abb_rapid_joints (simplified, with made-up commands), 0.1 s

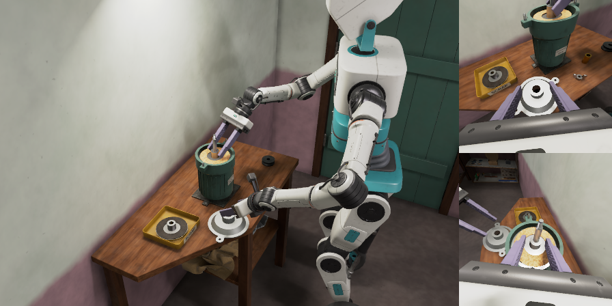R joints 42 11 -53 89 -140 57 0, 566 98 207, 46 61 -65, 80 -59 1, 52. L joints 24 75 -64 104 -84 11 -37, 463 297 102, 57 -48 -67, -64 -77 0, 74. Torso joints 385. Base. Camera 204 1543 1252, 17 -80 -58, -98 -20 -1
T_ROB_R: MoveAbsJ [41.9,11.3,-52.6,88.7,-140.4,56.7,-0.1], v10, fine, tool0;
T_ROB_R: g_MoveTo 51.8;
T_ROB_L: MoveAbsJ [24.2,75.4,-64.1,103.6,-83.6,10.8,-36.9], v10, fine, tool0;
T_ROB_L: g_MoveTo 74.0;
Set_torso [384.7];
Set_base [0.0,0.0,0.0];

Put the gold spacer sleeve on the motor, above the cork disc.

T_ROB_R: MoveAbsJ [41.1,13.9,-50.5,95.2,-140.0,60.7,1.1], v300, fine, tool0;
T_ROB_L: MoveAbsJ [24.1,75.4,-64.1,103.5,-83.5,10.8,-37.1], v10, fine, tool0;
Set_torso [385.6];
Set_base [-0.2,0.0,0.0];
